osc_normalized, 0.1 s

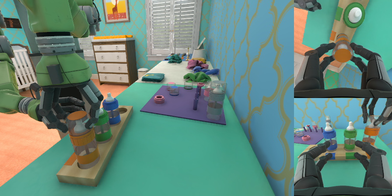R 449 81 96, 51 85 -14, 86 -52 0, 61, tips 19 -39 147, 18 38 146, -18 38 147, -18 -39 147. L 609 112 152, 0 0 -100, 22 98 0, 34, tips 19 24 146, 18 -26 146, -18 -26 146, -18 24 146. Base. Camera 925 160 322, -85 33 -40, 38 92 -5

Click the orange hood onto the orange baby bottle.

[0.000, 0.000, 0.000, 0.000, 0.000, 0.000, 0.03, 0.000, 0.000, 0.000, 0.000, 0.000, 0.000, 0.000, 0.000, 0.000, 0.000, 0.000, 0.000, 0.001, 0.000, -0.010, 0.000, 0.000, 0.000, 0.70, 0.000, 0.000, 0.000, 0.000, 0.000, 0.000, 0.000, 0.000, 0.000, 0.000, 0.000, 0.000, 0.000, 0.000, 0.000]
